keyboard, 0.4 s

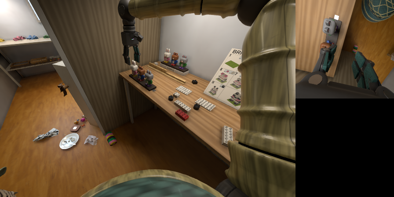R -96 212 624, 0 100 1, -79 0 -61, 56. Base. Head -12 40. Camera 1172, 0 64 77, 100 0 0

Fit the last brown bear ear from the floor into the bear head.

> a27 r15 s91
